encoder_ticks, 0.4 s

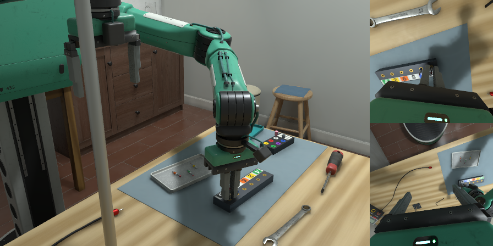R joints 106 20 -88 91 -75 97 -109, 577 -29 318, 0 0 -100, 0 100 0, 110. L joints 78 27 -88 70 81 -83 -157, 714 177 40, 0 0 -100, -34 -94 0, 11. Torso joints 615. Camera 1142 -358 519, -67 62 -41, 68 73 -1
3255,2281,1041,3081,1196,3150,812,110,2938,2353,1046,2840,2971,1102,264,11,615

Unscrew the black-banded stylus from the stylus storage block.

3255,2281,1041,3081,1196,3150,812,110,2938,2351,1044,2839,2967,1102,269,3,615
